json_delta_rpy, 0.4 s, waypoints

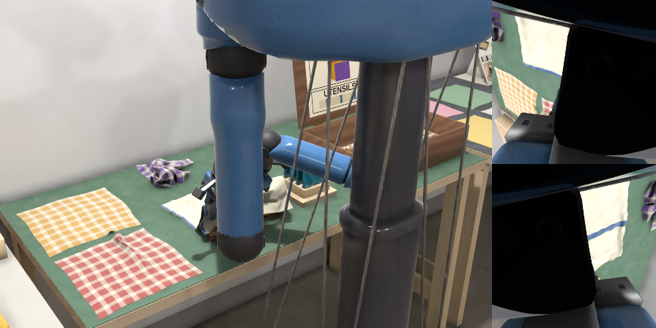R 402 -30 874, 44 1 -90, 90 3 44, 20. L 398 83 873, 43 1 -90, -90 -3 -43, 22. Base. Camera -818 840 1678, 74 -53 -42, -59 -81 -1

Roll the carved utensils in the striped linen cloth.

{"right": {"position": {"x": 24.3, "y": -0.3, "z": 21.1}, "rotation": {"roll": 0.6, "pitch": -14.7, "yaw": -0.6}, "grip": 0.15}, "left": {"position": {"x": 25.1, "y": 0.2, "z": 21.7}, "rotation": {"roll": 0.6, "pitch": -14.9, "yaw": -0.4}, "grip": 0.17}, "base": {"forward": -0.2, "left": 0.1, "turn_left": 0.0}}
